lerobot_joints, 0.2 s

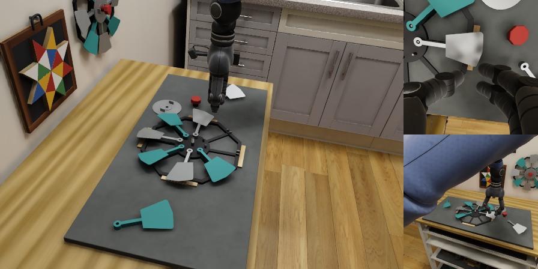R joints 12 122 -35 122 -56 16 -128, 416 -706 89, 0 0 -100, -49 -87 0, 19, tips 0 -22 177, 15 20 178, -15 20 178. Torso joints 577. Base. Camera 804 35 609, -34 -71 -61, -92 38 7
{"j1.pos": 11.9, "j2.pos": 122.4, "j3.pos": -35.2, "j4.pos": 121.8, "j5.pos": -56.2, "j6.pos": 16.4, "j7.pos": -127.7, "grip.pos": 12, "thumb_x.pos": 0.0, "thumb_y.pos": -21.6, "thumb_z.pos": 177.0, "index_x.pos": 15.2, "index_y.pos": 19.8, "index_z.pos": 178.4, "middle_x.pos": -15.2, "middle_y.pos": 19.6, "middle_z.pos": 178.1, "t1.pos": 576.9, "forward.pos": 0.0, "left.pos": 0.0, "turn_left.pos": 0.0}

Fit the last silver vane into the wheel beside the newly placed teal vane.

{"j1.pos": 13.1, "j2.pos": 125.3, "j3.pos": -42.1, "j4.pos": 119.1, "j5.pos": -52.2, "j6.pos": 17.8, "j7.pos": -150.3, "grip.pos": 13, "thumb_x.pos": 0.0, "thumb_y.pos": -22.0, "thumb_z.pos": 176.9, "index_x.pos": 15.2, "index_y.pos": 20.2, "index_z.pos": 178.5, "middle_x.pos": -15.2, "middle_y.pos": 20.5, "middle_z.pos": 178.1, "t1.pos": 576.9, "forward.pos": -0.1, "left.pos": -0.1, "turn_left.pos": 0.0}
